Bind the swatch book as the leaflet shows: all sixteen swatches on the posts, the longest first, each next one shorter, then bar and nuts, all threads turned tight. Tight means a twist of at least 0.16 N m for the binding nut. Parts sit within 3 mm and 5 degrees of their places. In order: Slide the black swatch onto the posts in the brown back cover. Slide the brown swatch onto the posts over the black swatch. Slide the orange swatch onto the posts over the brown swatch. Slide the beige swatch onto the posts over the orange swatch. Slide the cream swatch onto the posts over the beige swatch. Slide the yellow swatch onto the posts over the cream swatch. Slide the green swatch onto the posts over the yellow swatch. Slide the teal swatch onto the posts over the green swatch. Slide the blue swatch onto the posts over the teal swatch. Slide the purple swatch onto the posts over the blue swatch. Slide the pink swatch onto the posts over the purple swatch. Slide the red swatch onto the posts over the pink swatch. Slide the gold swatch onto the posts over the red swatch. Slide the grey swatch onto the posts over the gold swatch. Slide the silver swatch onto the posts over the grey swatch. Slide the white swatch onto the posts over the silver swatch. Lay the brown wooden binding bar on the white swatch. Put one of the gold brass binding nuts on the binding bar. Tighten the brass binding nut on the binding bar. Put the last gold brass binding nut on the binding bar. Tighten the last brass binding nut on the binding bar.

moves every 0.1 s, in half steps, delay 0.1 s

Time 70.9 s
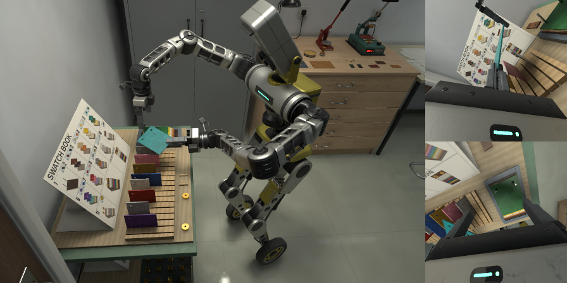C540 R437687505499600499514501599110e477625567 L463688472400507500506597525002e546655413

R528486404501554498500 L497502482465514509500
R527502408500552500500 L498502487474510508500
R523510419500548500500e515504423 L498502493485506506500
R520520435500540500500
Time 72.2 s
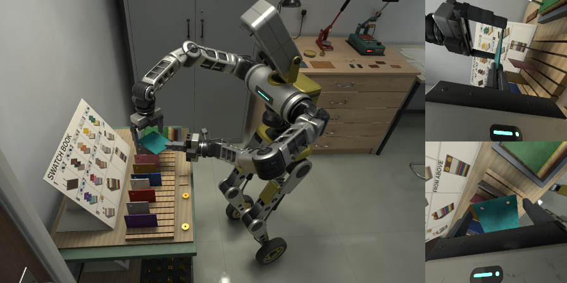C540 R445689477500600500564500576110e481626540 L462688468400500508500600500002e549652410

hold
hold
L499500497500500500512
hold
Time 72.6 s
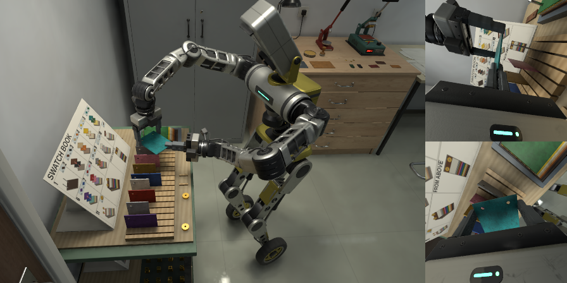C540 R445689477500600500565500576089e481626540 L462688468400500509500600500002e549652410

L500500500
hold
R500500506500496500500 L506500500e500492500
R498502518500488500500 L515500499
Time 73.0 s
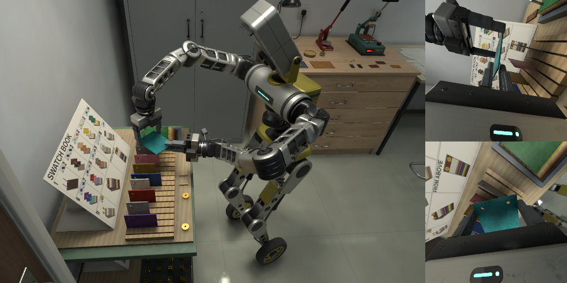C540 R446689477500600500564500577089e481626540 L463688468400500508500600500014e549652410

R497504535500480500500 L525500496507498498500
R496506545498476499500 L529504489516494495500
R495506553500470500500 L523510480528488491500
R495508559500466500500 L513514473542482487500
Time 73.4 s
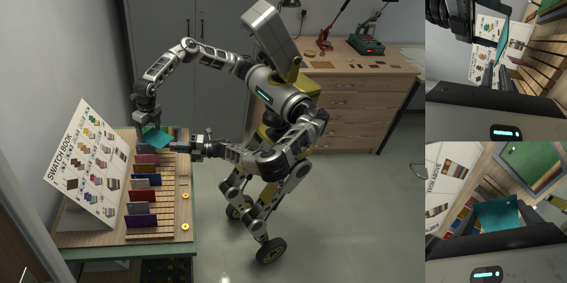C540 R445690485500600500552500586089e479625547 L468689466400502506502600508014e552652408

R496508564500464500500 L503518467554478482500e513522492
R495508566501462498500 L495522465564474479500e515516488
R494508568501462498500 L492522461571472477500e516520491
R495510566500464500500 L492524460573470476500e519516487
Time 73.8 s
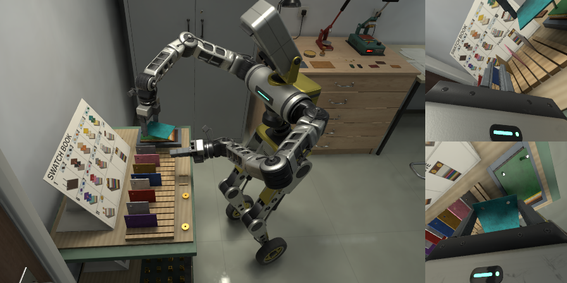C540 R444692499500600500526500597089e477625560 L468693459402516492510586550014e555656406

R496514562500466500500 L493524458573470476500e522510486
R496518556502468501500 L491524457573470476500e524510485
R495520547502472501500 L491524459571472477500e523510487
R496520539500478500500 L493522464566474480500e521504488
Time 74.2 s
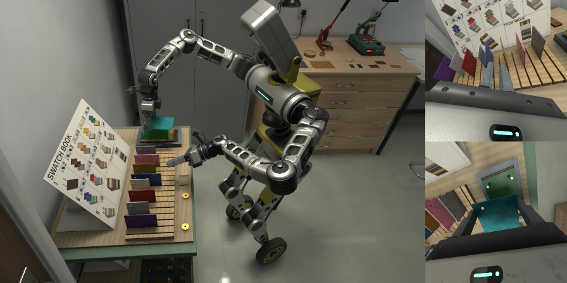C540 R443695512500600500500500600089e477627573 L466699450409540486506544590014e560660403

R497520527501486498500 L491520470557478481500
R498518512 L486522472547482484500
R500512500 L482522479534486488500
R501506498 L479520489519492494500
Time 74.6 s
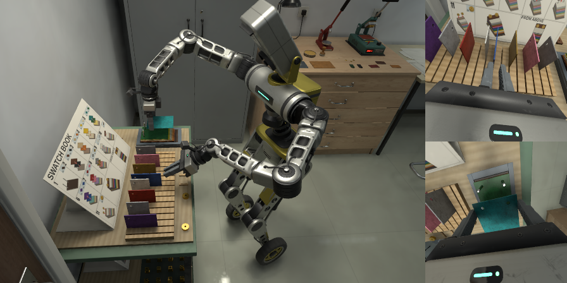C540 R442699516500600500492500600089e477629578 L464703443417556492494505600014e563661401

L476516496
R500502500 L477518499
L479516499
L484512499
